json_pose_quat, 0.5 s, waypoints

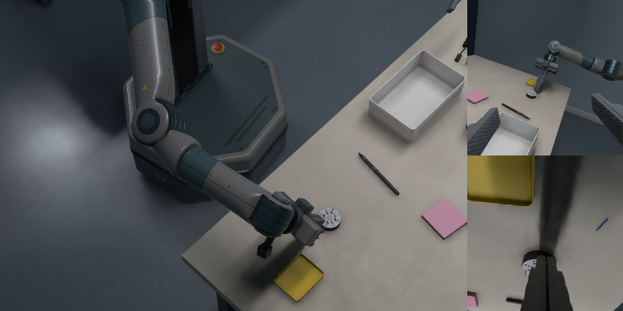R 714 -457 35, 13 55 -83, -98 22 0, 1. L 655 101 267, 8 -98 -19, -91 -14 39, 128. Camera 1076 -1206 1640, -33 42 -85, 81 58 -3
{"right": {"position": [0.714, -0.457, 0.035], "rotation": [0.230, -0.598, 0.746, 0.182], "gripper": 0.001}, "left": {"position": [0.655, 0.101, 0.267], "rotation": [0.518, 0.659, -0.399, 0.372], "gripper": 0.128}}

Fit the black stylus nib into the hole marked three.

{"right": {"position": [0.714, -0.457, 0.033], "gripper": 0.004}, "left": {"rotation": [0.518, 0.658, -0.399, 0.372]}}
